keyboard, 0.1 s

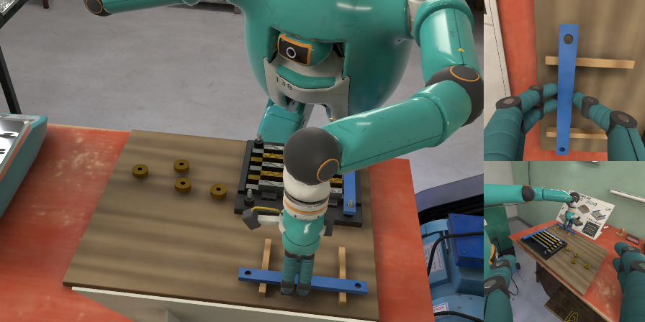R -126 407 1120, 42 32 -85, -83 -23 -50, 126, tips 0 -75 146, 12 74 147, -12 74 147. L 103 689 573, 0 100 0, 12 0 99, 18, tips 0 19 145, 12 -16 146, -12 -16 147. Base. Camera 725, 2 63 78, 100 -3 0

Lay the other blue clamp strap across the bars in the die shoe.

L> x18 thumb 0 -9 -5 index 0 6 -3 middle 0 7 -3
